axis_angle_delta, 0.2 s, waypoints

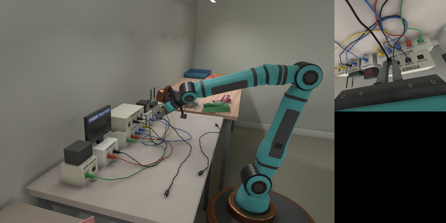R 554 218 149, 71 6 -70, -8 100 0, 11. Camera -219 1263 602, 54 -78 -31, -81 -58 4

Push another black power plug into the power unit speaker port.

position: 1.3 6.8 -0.5; rotation: 0.07 0.02 1.00 6.5; gripper: 0.0
